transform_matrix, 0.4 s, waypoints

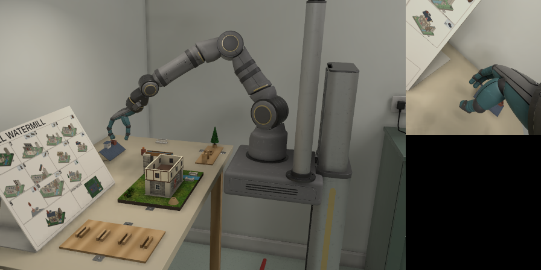R 580 90 134, -1 10 -99, 100 0 -1, 40, tips 13 14 104, 20 67 105, 5 67 105. Base. Camera -56 1314 566, 25 -92 -30, -97 -26 1
matrix: -0.004 1.000 -0.006 0.580 0.995 0.004 0.104 0.090 0.104 -0.005 -0.995 0.134; gripper: 0.040; thumb: 0.013 0.014 0.104; index: 0.020 0.067 0.105; middle: 0.005 0.067 0.105
base: 0.000 0.000 0.000

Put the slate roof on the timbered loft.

matrix: -0.003 1.000 0.003 0.660 0.931 0.004 -0.365 0.028 -0.365 0.001 -0.931 0.115; thumb: 0.013 0.013 0.104; index: 0.021 0.066 0.105; middle: 0.005 0.065 0.105
